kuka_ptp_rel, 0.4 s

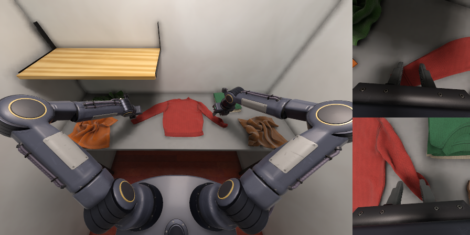R joints 38 39 45 97 -58 50 23, 542 -272 872, 28 6 -96, 13 -99 -2, 36. L joints 32 38 34 107 -92 35 74, 563 274 849, 52 8 -85, 20 -98 3, 35. Torso joints 462. Base. Head 0 52. Camera 48 0 1469, 61 0 -79, 0 -100 0

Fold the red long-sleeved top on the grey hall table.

R: PTP_REL {A1 0.32, A2 -2.73, A3 -2.60, A4 0.71, A5 2.52, A6 2.84, A7 6.88}
L: PTP_REL {A1 -0.58, A2 -1.40, A3 -1.49, A4 -0.08, A5 5.08, A6 5.93, A7 6.20}
